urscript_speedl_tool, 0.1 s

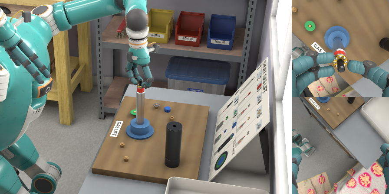R -289 600 1114, 40 90 17, 62 -13 -77, 126, tips 0 -75 146, 12 74 147, -12 74 147. L 1 822 1421, 7 100 -3, 57 -7 -82, 18, tips 0 19 129, 12 -16 131, -12 -16 131. Base. Camera 1040, 1 52 85, 100 -2 0

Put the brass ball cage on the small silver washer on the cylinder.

speedl(in_tool([0.000, 0.000, 0.000, 0.00, 0.00, 0.00]), a=5) # right
rq_move(0) # right
set_thumb([0.000, 0.000, 0.000]) # right
set_index([0.000, 0.000, 0.000]) # right
set_middle([0.000, 0.000, 0.000]) # right
speedl(in_tool([0.001, 0.001, -0.023, 0.00, 0.00, 0.00]), a=5) # left
rq_move(191) # left
set_thumb([0.000, 0.030, 0.001]) # left
set_index([0.000, -0.042, 0.000]) # left
set_middle([0.000, -0.042, 0.000]) # left
set_base([0.000, 0.000, 0.00])
